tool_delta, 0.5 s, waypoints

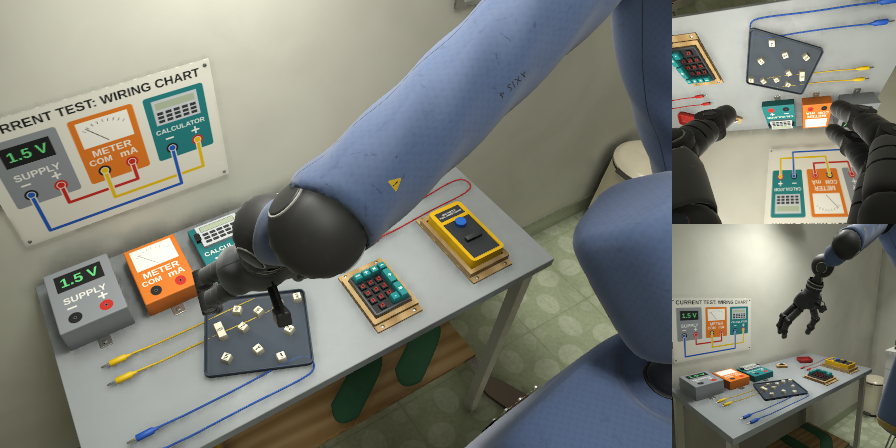R -112 672 496, -18 90 40, -94 -3 -35, 106, tips 0 -66 177, 15 62 178, -15 62 178. Camera 954, 0 74 68, 100 -1 0

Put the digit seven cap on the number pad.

R418476492498466504491t500505500i500496500m500496500
